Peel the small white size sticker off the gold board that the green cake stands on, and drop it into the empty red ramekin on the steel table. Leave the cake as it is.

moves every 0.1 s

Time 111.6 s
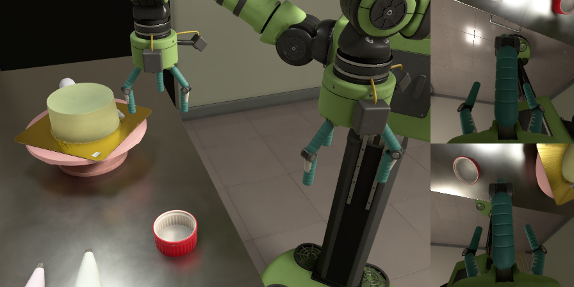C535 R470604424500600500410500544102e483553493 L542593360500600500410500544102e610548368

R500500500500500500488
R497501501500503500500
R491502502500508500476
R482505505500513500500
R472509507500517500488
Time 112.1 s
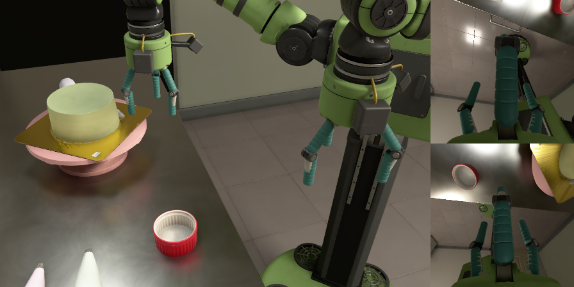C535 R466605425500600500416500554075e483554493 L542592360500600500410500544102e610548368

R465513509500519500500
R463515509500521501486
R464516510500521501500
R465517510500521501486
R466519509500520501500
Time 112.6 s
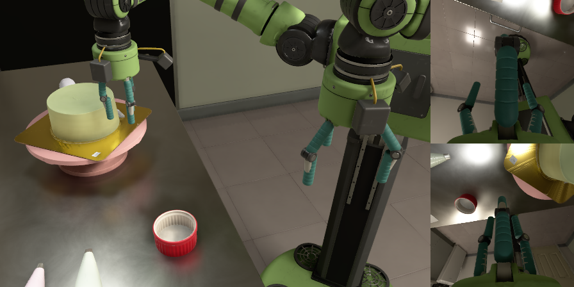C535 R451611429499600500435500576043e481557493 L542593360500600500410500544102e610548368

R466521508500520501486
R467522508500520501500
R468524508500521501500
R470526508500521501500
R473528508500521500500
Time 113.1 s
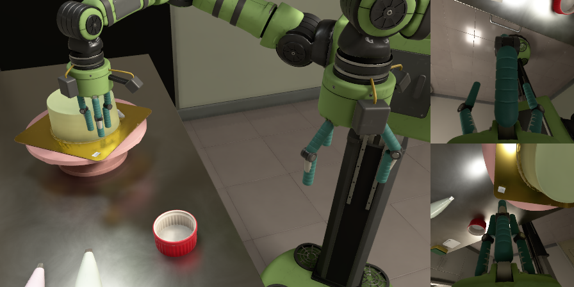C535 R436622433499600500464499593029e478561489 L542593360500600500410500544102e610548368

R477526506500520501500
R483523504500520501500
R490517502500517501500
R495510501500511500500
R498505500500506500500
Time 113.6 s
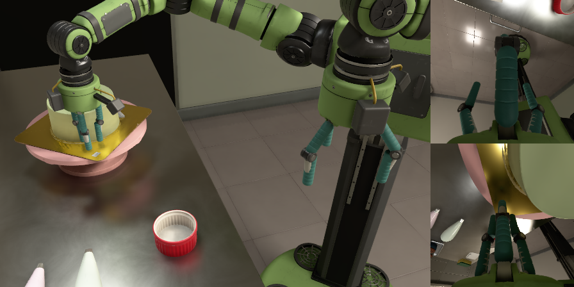C535 R428632435499600501493499600029e476564485 L542593360500600500410500544102e610548368

hold
hold
hold
R501505500
R502510499500501500500
R502514499500502500500
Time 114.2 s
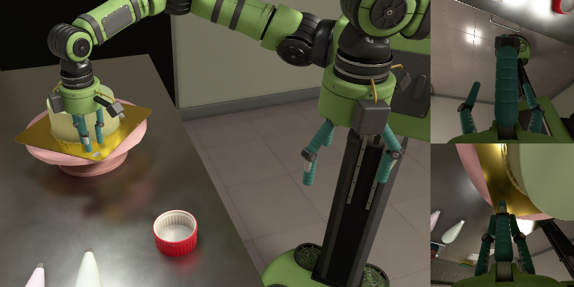C535 R429634434499600501495499600029e476564484 L542592360500600500410500544102e610548368

R501514499
R501512500
R501510500
R500506500
hold
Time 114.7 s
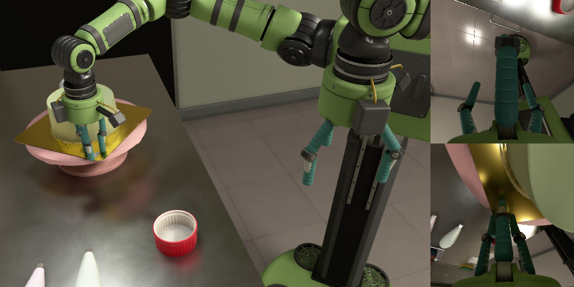C535 R429639434499600501496499600029e475566484 L542593360500600500410500544102e610548368

R500501500
hold
hold
R500501500500500500490
R500501500500500500490
R500501500500500500490
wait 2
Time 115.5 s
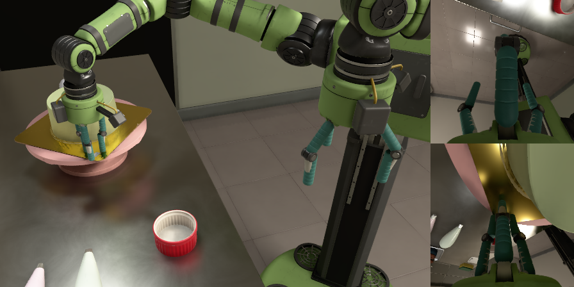C535 R429639434499600501496499600028e475566484 L542592360500600500410500544102e610548368

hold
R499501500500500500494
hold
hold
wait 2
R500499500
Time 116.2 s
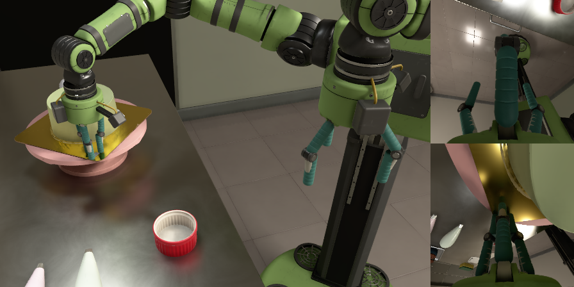C535 R429639434499600500496500600020e475566484 L542592360500600500410500544102e610548368

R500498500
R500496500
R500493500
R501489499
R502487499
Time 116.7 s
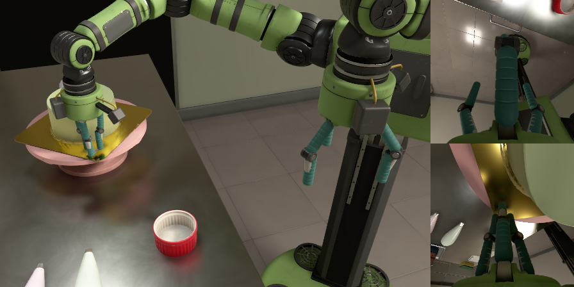C535 R429636434499600500496500600020e476565485 L542592360500600500410500544102e610548368

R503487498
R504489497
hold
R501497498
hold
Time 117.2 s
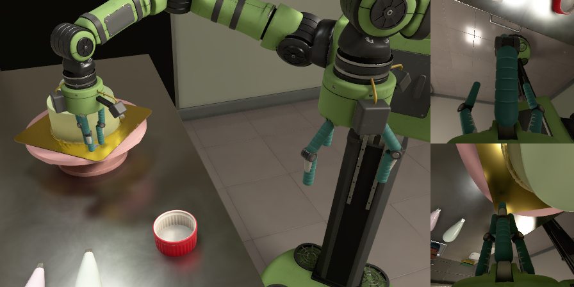C535 R430633433499600500496500600022e476564485 L542592360500600500410500544102e610548368

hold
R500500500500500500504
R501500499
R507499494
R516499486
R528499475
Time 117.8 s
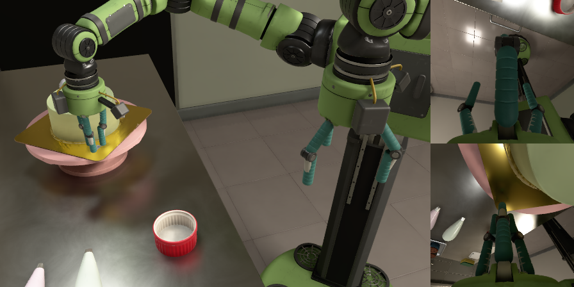C535 R433632431499600500496500600020e477563484 L542592360500600500410500544102e610548368

R537499467500500500504e504484487
R543501462
R544503461500500500500
R544506461
R543508462
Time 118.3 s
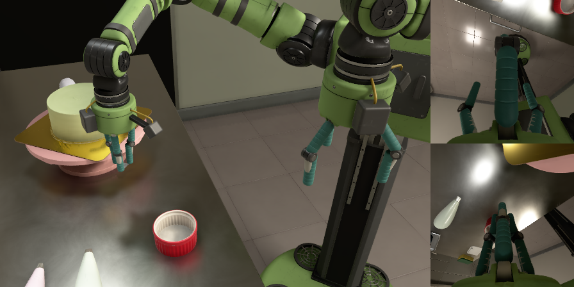C535 R452633414498600501496499600020e479555475 L542592360500600500410500544102e610548368

R543511462
R543514463
R542518463
R540522465
R533525470
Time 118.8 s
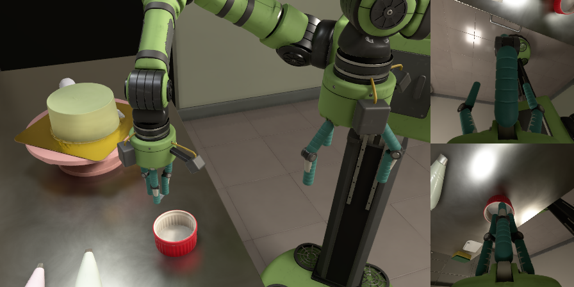C535 R472640397498600501496499600020e481552459 L542592360500600500410500544102e610548368

R525526478e500511473
R515520486e497512484
R507513493e497509492
Re499503497
hold
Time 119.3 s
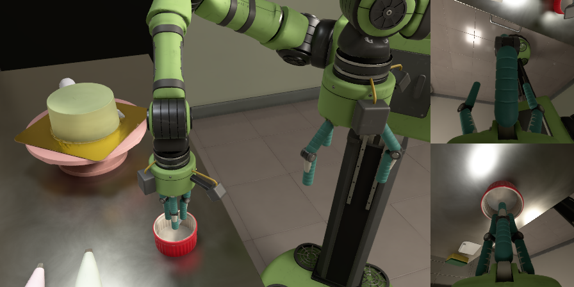C535 R479649391499600501496499600020e481555450 L542593360500600500410500544102e610548368

hold
R500506499
R501512498
R501517498
R501515498
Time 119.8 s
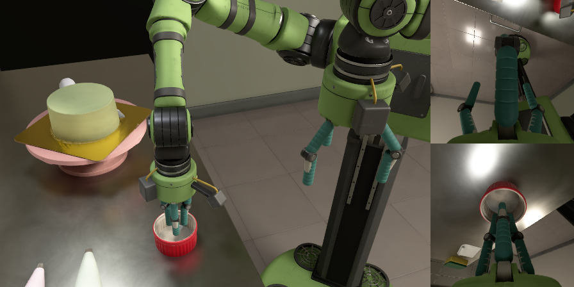C535 R480653390499600501496499600020e481557449 L542593360500600500410500544102e610548368

R501511499
R500506500500500500511
R500503500
hold
hold
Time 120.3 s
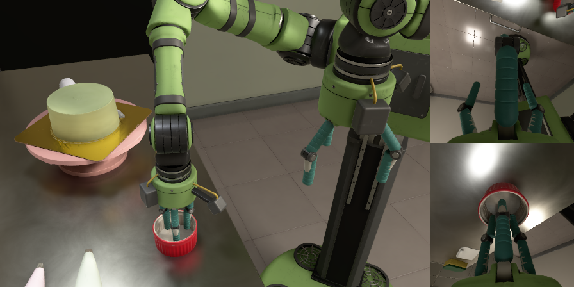C535 R480655390499600501496499600031e481558447 L542592360500600500410500544102e610548368

R500499500
R500492500
R501482500
R503470499
R505462498500500500525
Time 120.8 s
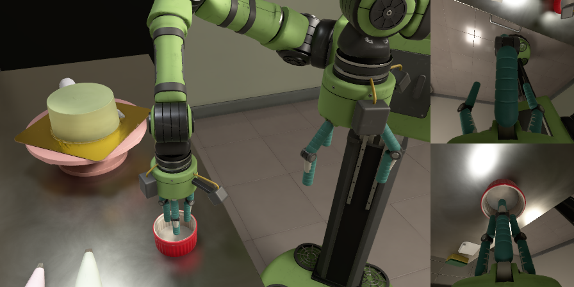C535 R480650390499600500496500600031e482555449 L542593360500600500410500544102e610548368

R508458495e503488511
R511459493501500500540e503491508
R512469493501500500540e503493503
R510479494500500500527
R506490496
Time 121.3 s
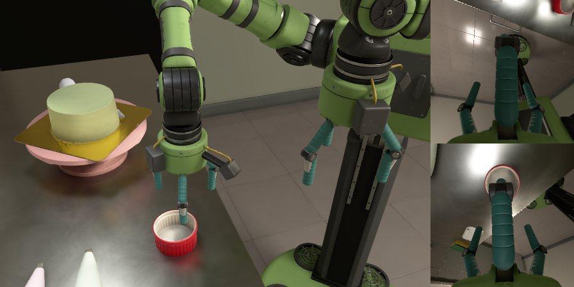C535 R485633387499600500496500600102e483550452 L542592360500600500410500544102e610548368

hold
hold
hold
hold
hold
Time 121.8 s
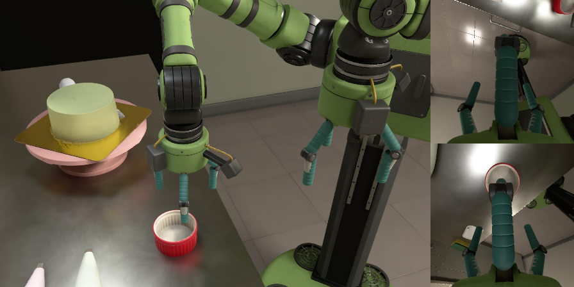C535 R485632387499600500496500600102e484550452 L542593360500600500410500544102e610548368

hold
hold
hold
hold
hold
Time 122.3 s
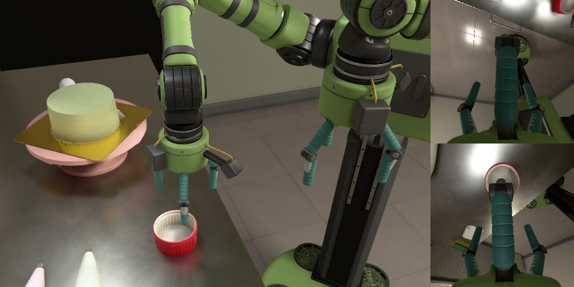C535 R485632387499600500496500600102e484550452 L542593360500600500410500544102e610548368

done
